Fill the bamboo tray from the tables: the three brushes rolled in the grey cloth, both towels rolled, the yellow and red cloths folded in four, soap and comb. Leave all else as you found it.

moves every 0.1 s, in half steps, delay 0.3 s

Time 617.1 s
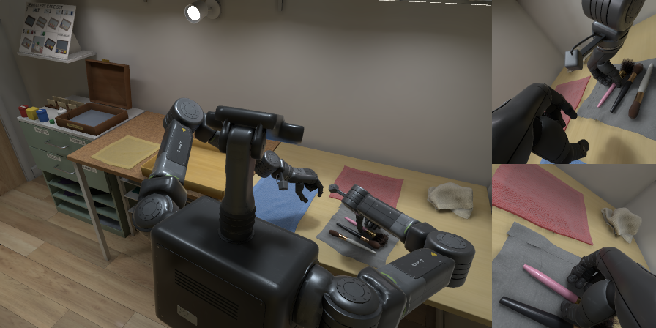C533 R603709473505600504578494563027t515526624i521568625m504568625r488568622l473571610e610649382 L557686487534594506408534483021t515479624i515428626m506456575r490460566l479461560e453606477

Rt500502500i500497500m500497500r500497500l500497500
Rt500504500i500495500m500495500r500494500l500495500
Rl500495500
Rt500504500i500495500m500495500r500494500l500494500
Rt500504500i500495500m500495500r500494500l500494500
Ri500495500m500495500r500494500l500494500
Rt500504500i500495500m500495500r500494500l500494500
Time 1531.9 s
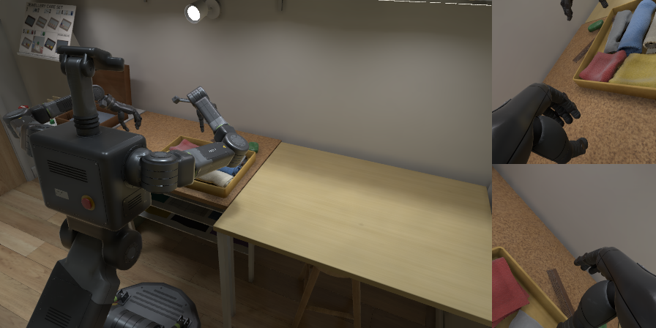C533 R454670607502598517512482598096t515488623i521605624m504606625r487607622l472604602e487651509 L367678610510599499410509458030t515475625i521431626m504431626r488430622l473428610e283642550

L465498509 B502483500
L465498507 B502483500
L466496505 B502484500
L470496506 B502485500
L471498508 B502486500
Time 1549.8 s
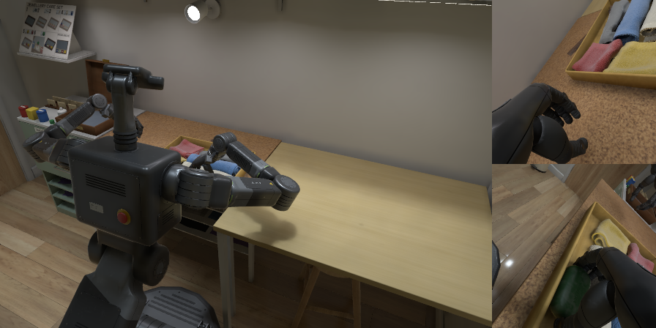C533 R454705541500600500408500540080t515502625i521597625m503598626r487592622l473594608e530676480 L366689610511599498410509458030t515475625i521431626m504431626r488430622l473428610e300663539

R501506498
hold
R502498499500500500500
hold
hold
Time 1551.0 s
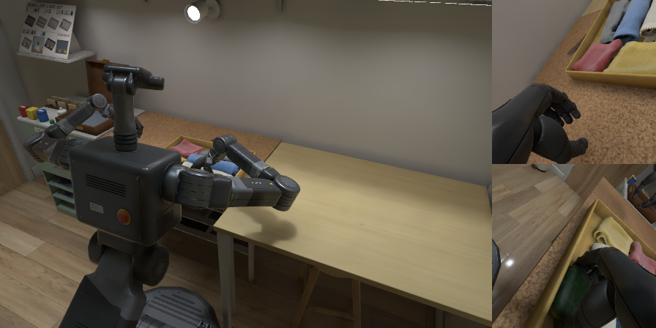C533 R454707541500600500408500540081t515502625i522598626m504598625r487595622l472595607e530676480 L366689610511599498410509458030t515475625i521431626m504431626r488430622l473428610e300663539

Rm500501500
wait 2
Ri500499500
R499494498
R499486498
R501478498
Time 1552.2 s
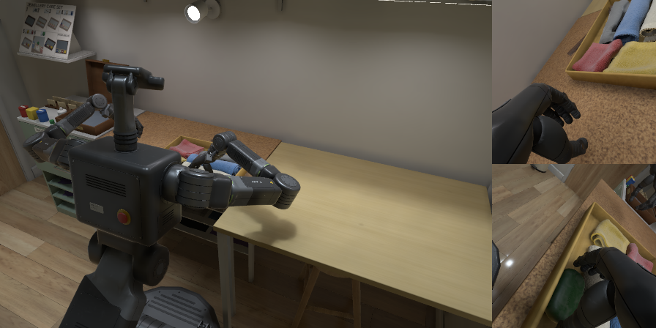C533 R454703541500600500408500540096t515490624i521603625m504604626r487604622l472599605e530674481 L366689610511599498410509458030t515475625i521431626m504431626r488430622l473428610e300663539

R505458497500502500500
R508456498500504500500
R508456498
R505458497500502500500
R517458494500504500500
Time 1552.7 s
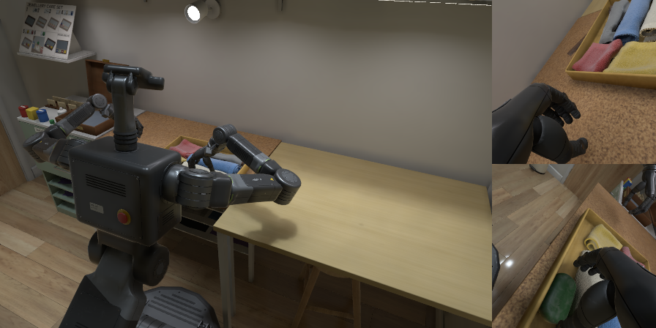C533 R455694541500600500409500541096t515490624i521603625m504604626r487604622l472599605e531670482 L366689610511599498410509458030t515475625i521431626m504431626r488430622l473428610e300663539

R537462490500506500500
R556464485500508500500
R562466484500508500500
R560468484500508500500
R560468484500506500500
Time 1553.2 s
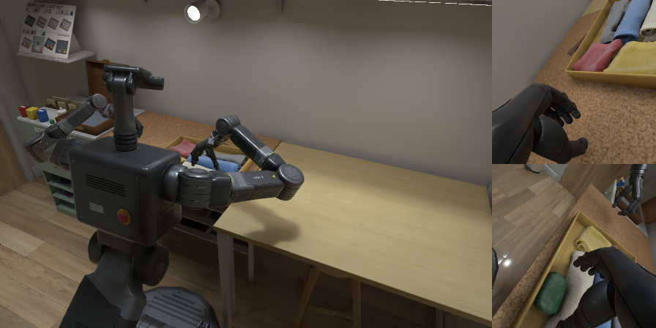C533 R461685539500600500411500545096t515490624i521603625m504604626r487604622l472599605e534665479 L366689610511599498410509458030t515475625i521431626m504431626r488430622l473428610e300663539

R561466486500506500500
R561466486500508500500
R550474487
R527486491
hold
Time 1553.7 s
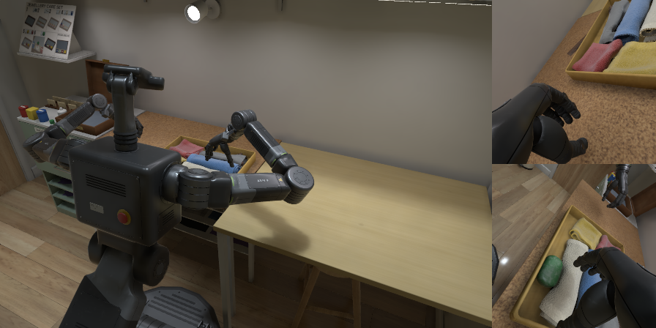C533 R475678536500600500413500550096t515490624i521603625m504604626r487604622l472599605e539662471 L366689610511599498410509458030t515475625i521431626m504431626r488430622l473428610e300663539

hold
hold
R501498498
Lt501501500i500498500m500501499
Lt500509501i499489502m500509494r500505498l500502499
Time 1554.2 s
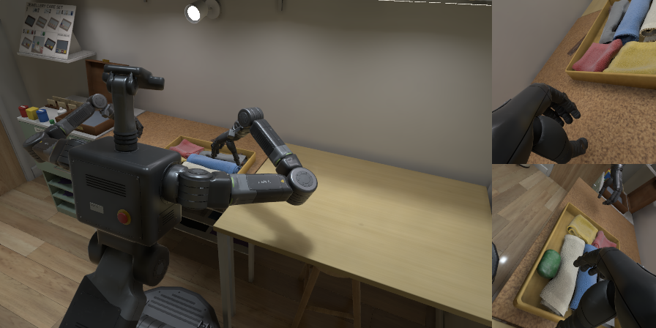C533 R479675535500600500414500551096t515490624i521603625m504604626r487604622l472599605e541660467 L366689610511599498410509458030t515475625i521431626m504431626r488430622l473428610e300663539

Lt500522501i497476501m501522477r501521485l503515495
Lt500531499i495472499m502523462r502528467l506529480
Lt500528497i495475496m501515461r502524453l506530463
Li498485497m501504473r501509462l502518459
Lt500508498i498493498r501501478l500505471
Lm501501494r500499492l500500489
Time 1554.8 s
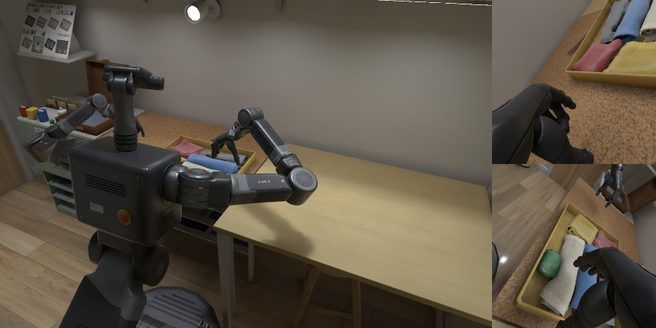C533 R480675535500600500414500551096t515490624i521603625m504604626r487604622l472599605e541660467 L366689610511599498410509458060t515504625i517401626m505456589r490459589l478456590e300663539

Li499500500m500501497
Lr500500498l501500497
Ll500499497
Ll501500498
Ll500500499
hold
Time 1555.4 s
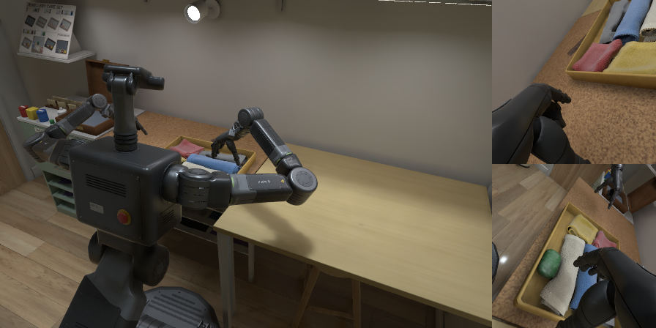C533 R480675535500600500414500551096t515490624i521603625m504604626r487604622l472599605e541660467 L366689610511599498410509458072t515512623i515394624m506457575r490460567l478461562e300663539

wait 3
L528488505502498501500t500496501i500501500
L557480512503494503500t500488502i500506502
L576474515503492503500t500485501i500511502
L576474515501492504500t500485496i500515499
L576474515501492504500t500489491i500512497
L574474516501492504500t501488484i500509491
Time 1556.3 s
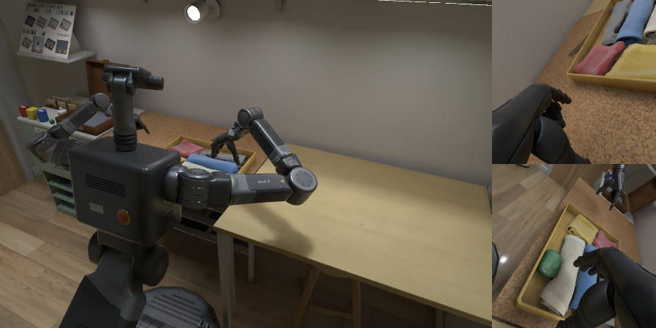C533 R479675535500600500414500551096t515490624i521603625m504604626r487604622l472599605e541660467 L371688612510600499410508457067t515508624i515396624m506457575r490460566l478461560e304664542

L572476516503492503500t501491486i501510484
L574478516503492503500t500495491i500507489
L576486515503492503500i500503493
L578496515501494504500t500499500i500500501
L580504514501494502500t500495499i500504499m500500498r500500498l501500498
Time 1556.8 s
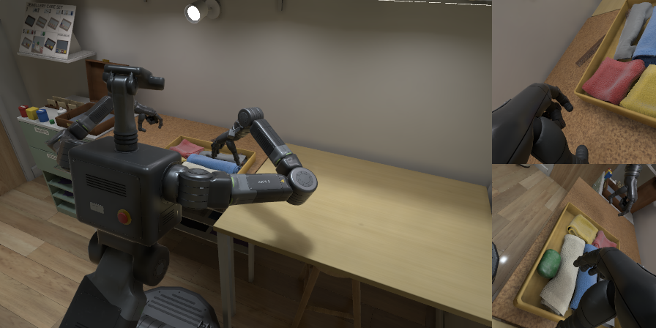C533 R480675535500600500414500551096t515490624i521603625m504604626r487604622l472599605e541660467 L390682616506600501413506451034t516486610i515417617m506457575r490460566l478461560e317667554

L582506514501494502500t500499500i500501500m500500499r499500500l501500500
L582504514501492502500t500497499i500503498m500500499r500500499l500500499
L580504514501492502500t500503500i500499497m500500501r500500501l500500501
L580504514501494502500
L580506514501494502500
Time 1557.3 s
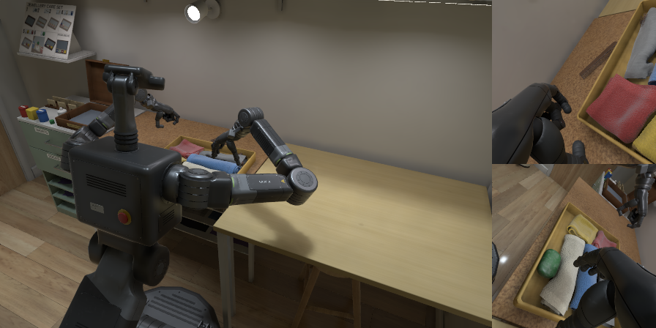C533 R480675535500600500414500551096t515490624i521603625m504604626r487604622l472599605e541660467 L411682620503600501416504445028t516482607i516422610m506457573r490460565l479461559e337668563

L581504516501494502500
L578504515501492502500
L580504514501494502500
L580506514501494502500
L580506514501494502500
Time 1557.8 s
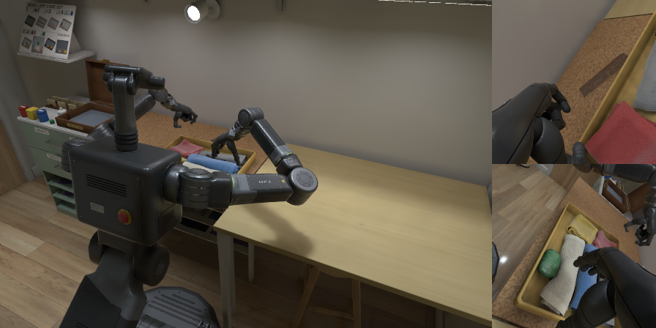C533 R480675535500600500414500551096t515490624i521603625m504604626r487604622l472599605e541660467 L431683624501600501420501440030t516485607i516422607m506457574r490460566l479461560e356666568

L576504515500492500500
L563512511
L546522509
L536528505502498499500
L534528506
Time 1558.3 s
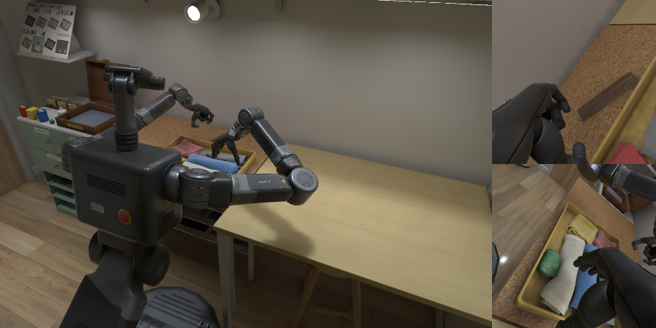C533 R480675535500600500414500551096t515490624i521603625m504604626r487604622l472599605e541660467 L449685627500600500423500436030t516485607i516422607m506457574r490460566l479461560e372663568

L534528504
L534528506500498500500
L536526505
L536526505
L534528504502498499500
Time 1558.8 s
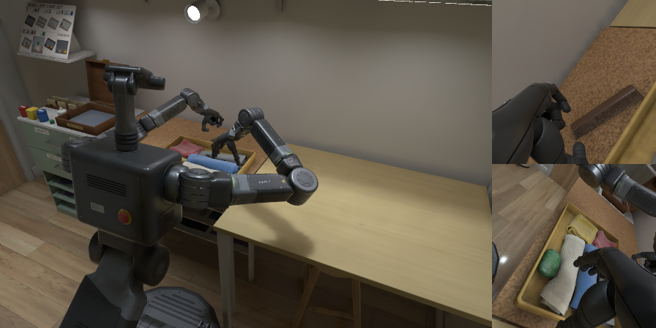C533 R480675535500600500414500551096t515490624i521603625m504604626r487604622l472599605e541660467 L460692629500600500424500435030t516485607i516422607m506457574r490460566l479461560e382662566

L532526504
L521516503
hold
hold
hold
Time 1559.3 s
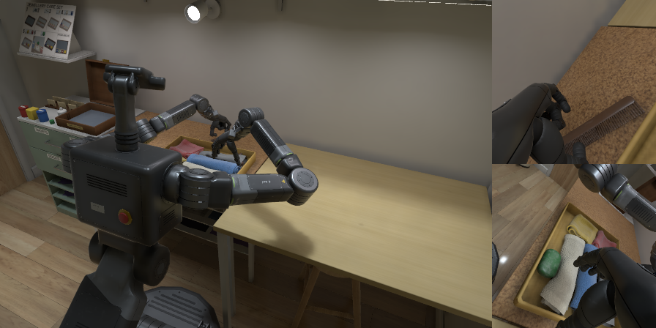C533 R480675535500600500414500551096t515490624i521603625m504604626r487604622l472599605e541660467 L469700631499600500425500434030t516485607i516422607m506457574r490460566l479461560e393660563

hold
hold
L493498498
hold
hold
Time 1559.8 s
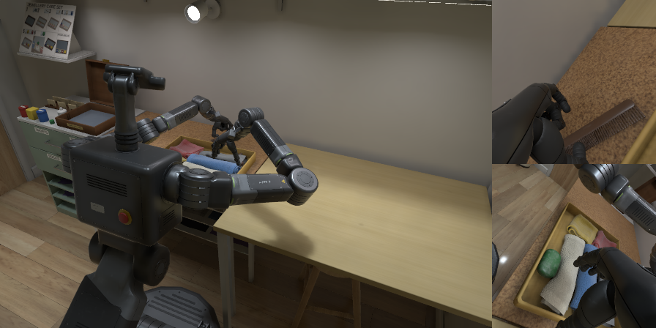C533 R480675535500600500414500551096t515490624i521603625m504604626r487604622l472599605e541660467 L470700631500600501425500434030t516485607i516422607m506457574r490460566l479461560e395660562

hold
L498510499
L499520498
L499528498
L499526498
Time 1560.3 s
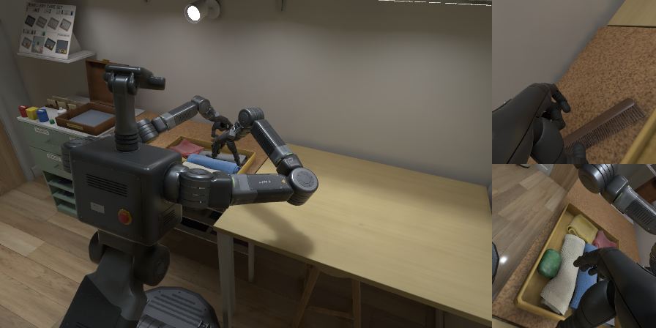C533 R480675535500600500414500551096t515490624i521603625m504604626r487604622l472599605e541660467 L470700631500600501425500434030t516485607i516422607m506457574r490460566l479461560e394660563

L499528498
L499526498
L499520498
L497512497
L497508497
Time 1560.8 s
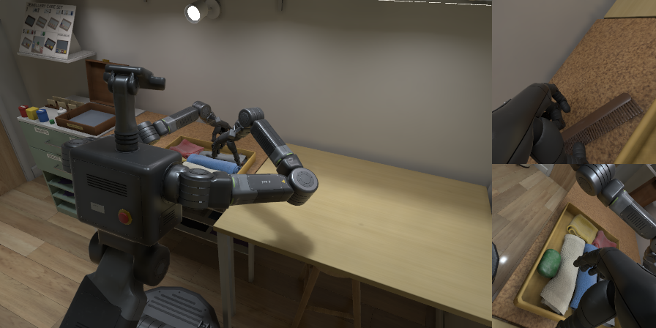C533 R480675535500600500414500551096t515490624i521603625m504604626r487604622l472599605e541660467 L471708631500600501425500434030t516485607i516422607m506457574r490460566l479461560e396663561

L498508499
L498508499
L497508497
L497508497
L496508499
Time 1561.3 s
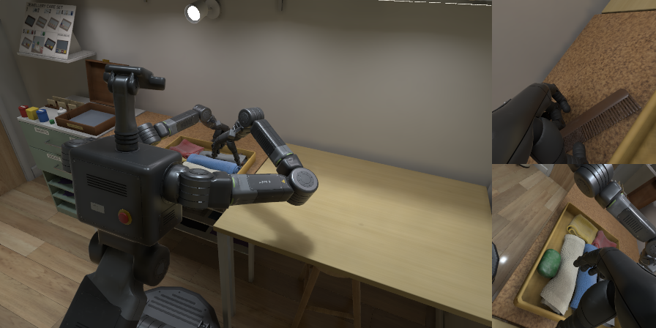C533 R480675535500600500414500551096t515490624i521603625m504604626r487604622l472599605e541660467 L471711631500600501425500434030t516485607i516422607m506457574r490460566l479461560e396664561

L498506499
L498506499
L497504497
hold
hold
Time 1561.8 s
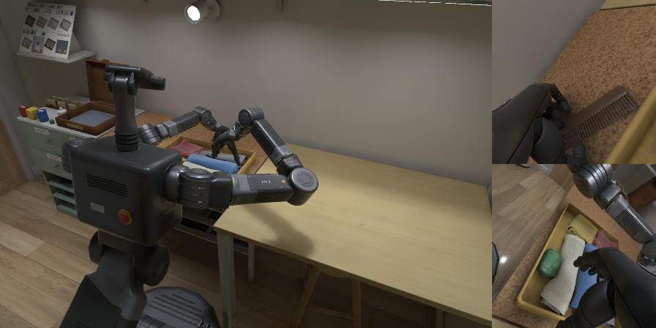C533 R480675535500600500414500551096t515490624i521603625m504604626r487604622l472599605e541660467 L471714631500600501425500434030t516485607i516422607m506457574r490460566l479461560e397665560

hold
L498500499
hold
hold
hold
Lt501495499i501505500
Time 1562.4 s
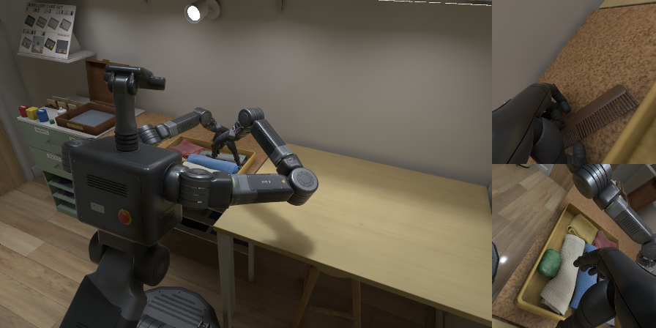C533 R480675535500600500414500551096t515490624i521603625m504604626r487604622l472599605e541660467 L471715631500600501425500434031t516485607i516422607m506457574r490460566l479461560e397665560

hold
L497500497
L497500497t500496500i500505500
Lt500497500i500505500
hold
Lt500502500i500501500
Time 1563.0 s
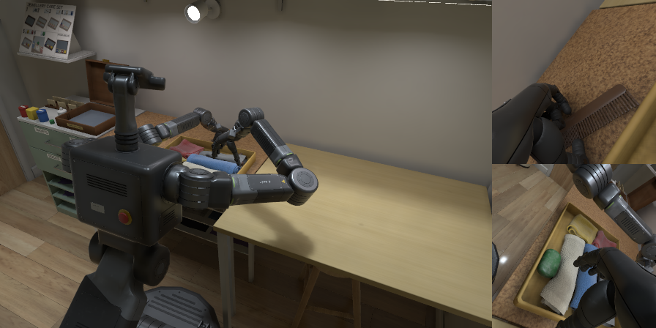C533 R480675535500600500414500551096t515490624i521603625m504604626r487604622l472599605e541660467 L471715631500600501425500434024t517480606i517426607m506457574r490460566l479461560e397665560

Lt500499499i500502499m500500498r500500499l500500499
Lt500498499i500503499m500500497r500500497l501500497
Lt500497499
Lt500497500i500504500m500500497r500500497
Lm500500497r500500497l501500497
Lm500500497
Lm500500497r500500497
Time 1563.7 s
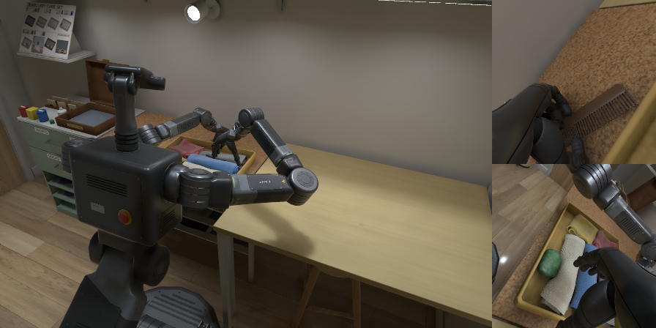C533 R480675535500600500414500551096t515490624i521603625m504604626r487604622l472599605e541660467 L471715631500600501425500434021t516479606i517428607m506457572r490460563l479461557e397665560

Li501504499m500500497l500499498
hold
L497492497m500499498r500499498
L497484497
L498478499t500497499m500499498l500499499
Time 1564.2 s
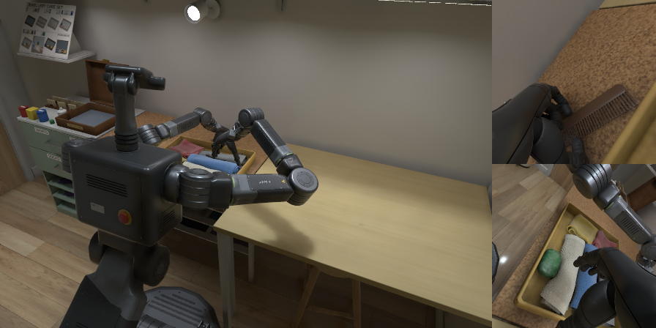C533 R480675535500600500414500551096t515490624i521603625m504604626r487604622l472599605e541660467 L471715631500600501425500434021t516479607i517428608m506456567r490460560l479461554e397665560

L498474499
L498474499r499498499
L496476499
L498476499
L497478497
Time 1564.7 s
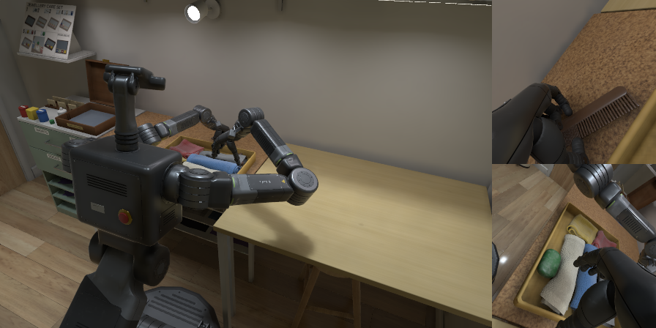C533 R480675535500600500414500551096t515490624i521603625m504604626r487604622l472599605e541660467 L471711631500600501425500434022t516479607i517429608m506455564r490459558l479459552e397664560

L497484497
hold
hold
hold
L499488496
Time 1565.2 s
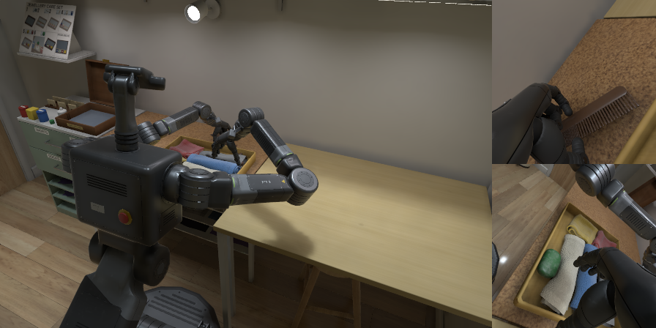C533 R480675535500600500414500551096t515490624i521603625m504604626r487604622l472599605e541660467 L470707631500600501425500434022t516479607i517429608m506455564r490458557l479459552e396663561

L498478499
L498470499
L496472499
L497472497e499482504
L496474499
L496472499
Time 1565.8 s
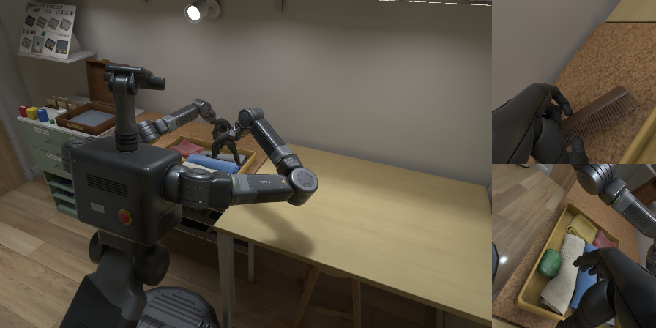C533 R480675535500600500414500551096t515490624i521603625m504604626r487604622l472599605e541660467 L471703631500600501425500434022t516479607i517429608m506455564r490458557l479459552e396661562

L496472499500498500500
L496472499
L495472497
L484472486498498501500
L472470472497494503500
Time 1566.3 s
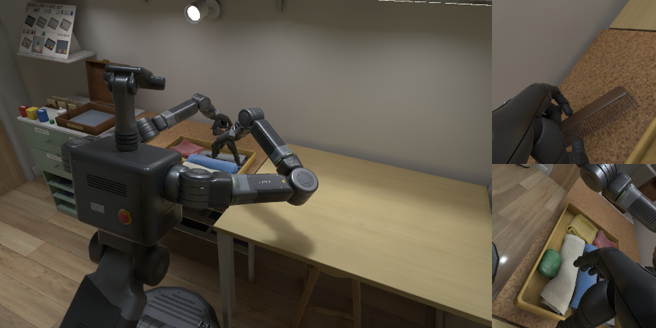C533 R480675535500600500414500551096t515490624i521603625m504604626r487604622l472599605e541660467 L470697631499600501425500433022t516479607i517429608m506455564r490458557l479459552e395658563

L464474464495492505500
L463474462495494505500
L463474462493494504500
L463474462493494504500
L464482458493492506500
